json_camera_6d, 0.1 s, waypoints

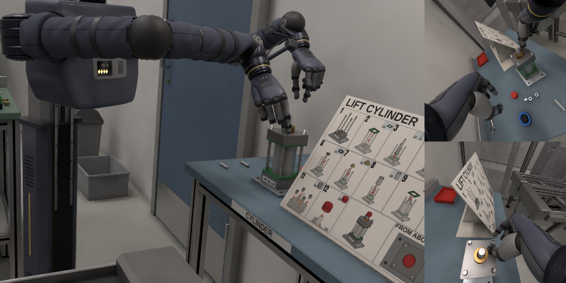R 179 -37 1172, 32 90 29, 9 27 -96, 11, tips 15 28 124, 15 65 126, 6 44 74, -10 40 66, -21 39 59. L 252 -129 1371, -9 96 26, -45 -27 85, 12, tips 15 -28 124, 15 -66 126, 7 -43 74, -10 -40 66, -22 -39 59. Base. Camera 427, 9 -96 -26
{"right": {"position": [0.179, -0.037, 1.172], "rotation": [0.943, -0.333, -0.006, 0.089, 0.271, -0.958], "gripper": 0.011, "thumb": [0.015, 0.028, 0.124], "index": [0.015, 0.065, 0.126], "middle": [0.006, 0.044, 0.074], "ring": [-0.010, 0.040, 0.066], "little": [-0.021, 0.039, 0.059]}, "left": {"position": [0.252, -0.129, 1.371], "rotation": [-0.887, 0.041, -0.460, -0.453, -0.272, 0.849], "gripper": 0.012, "thumb": [0.015, -0.028, 0.124], "index": [0.015, -0.066, 0.126], "middle": [0.007, -0.043, 0.074], "ring": [-0.010, -0.040, 0.066], "little": [-0.022, -0.039, 0.059]}, "base": [0.000, 0.000, 0.000]}

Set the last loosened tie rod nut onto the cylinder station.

{"right": {"position": [0.177, -0.033, 1.174], "rotation": [0.941, -0.338, 0.005, 0.102, 0.269, -0.958], "gripper": 0.011, "thumb": [0.015, 0.029, 0.124], "index": [0.015, 0.065, 0.126], "middle": [0.006, 0.044, 0.074], "ring": [-0.010, 0.040, 0.065], "little": [-0.021, 0.039, 0.059]}, "left": {"position": [0.252, -0.129, 1.372], "rotation": [-0.887, 0.041, -0.460, -0.453, -0.272, 0.849], "gripper": 0.012, "thumb": [0.014, -0.028, 0.124], "index": [0.015, -0.065, 0.125], "middle": [0.007, -0.043, 0.074], "ring": [-0.010, -0.041, 0.066], "little": [-0.021, -0.039, 0.059]}, "base": [0.000, 0.000, 0.000]}
